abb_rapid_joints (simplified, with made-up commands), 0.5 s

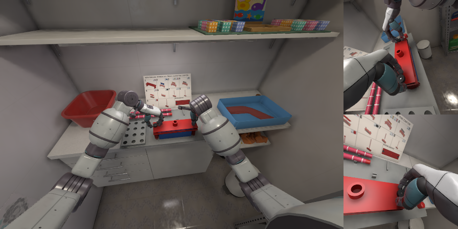R joints 30 24 -19 116 5 -102 45, 644 -237 993, 0 0 -100, 91 -42 0, 30, tips 21 34 153, 30 84 154, 5 84 155. L joints 44 20 -30 99 60 -89 -33, 645 27 995, 0 0 -100, -25 97 0, 33, tips 22 -31 153, 29 -86 154, 6 -83 154. Torso joints 564. Base. Head -8 42. Camera 117 -11 1551, 73 -10 -67, -14 -99 0
T_ROB_R: MoveAbsJ [30.4,24.4,-19.2,116.3,5.1,-102.5,45.4], v10, fine, tool0;
T_ROB_R: g_MoveTo 29.7;
T_ROB_R: Set_thumb [20.5,34.0,152.7];
T_ROB_R: Set_index [30.3,83.8,154.2];
T_ROB_R: Set_middle [5.2,84.4,154.5];
T_ROB_L: MoveAbsJ [44.1,20.3,-29.7,99.2,60.2,-89.3,-33.5], v10, fine, tool0;
T_ROB_L: g_MoveTo 33.0;
T_ROB_L: Set_thumb [22.0,-31.0,153.3];
T_ROB_L: Set_index [29.4,-85.5,154.5];
T_ROB_L: Set_middle [5.7,-83.4,154.0];
Set_torso [563.7];
Set_base [0.0,0.0,0.0];
Set_head [-7.9,42.1];

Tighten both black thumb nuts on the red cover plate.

T_ROB_R: MoveAbsJ [29.1,32.6,-16.7,115.7,28.7,-87.5,20.9], v80, fine, tool0;
T_ROB_R: g_MoveTo 32.0;
T_ROB_R: Set_thumb [21.5,32.0,152.7];
T_ROB_R: Set_index [30.3,84.3,154.2];
T_ROB_R: Set_middle [5.2,83.9,154.5];
T_ROB_L: MoveAbsJ [38.1,17.7,-28.5,108.9,34.9,-88.2,-0.3], v80, fine, tool0;
T_ROB_L: g_MoveTo 32.8;
T_ROB_L: Set_thumb [22.2,-30.7,153.3];
T_ROB_L: Set_index [30.0,-84.5,155.0];
T_ROB_L: Set_middle [5.8,-83.8,154.0];
Set_base [0.1,-0.1,0.0];
